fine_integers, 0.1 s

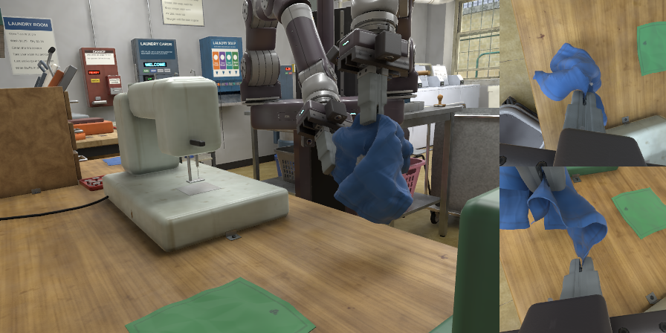R 554 50 898, 75 16 -64, 48 -80 35, 2. L 582 110 980, 37 -3 -93, 50 -84 22, 2. Camera 1152 81 1029, -94 -28 -21, -27 96 -6
55432,4958,89752,25860,9334,12772,177,58188,11004,97958,28442,8368,5278,204

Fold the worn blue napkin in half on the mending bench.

56744,3414,90503,25391,10620,11645,383,60046,10442,97828,28541,5866,5668,298
